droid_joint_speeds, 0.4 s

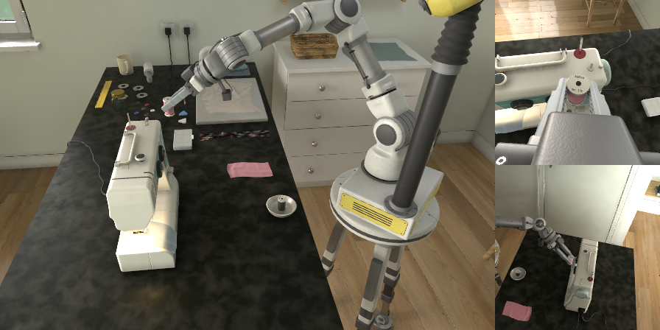R joints 12 38 76 96 -83 44 64, 540 394 1130, 65 40 -65, 52 -86 0, 26. Torso joints 250. Camera -231 1005 1629, 50 -63 -59, -78 -63 1

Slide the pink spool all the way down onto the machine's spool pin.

[-0.45, 0.52, -0.10, -0.92, 0.11, 0.13, -0.80, 0.79, 0.001]
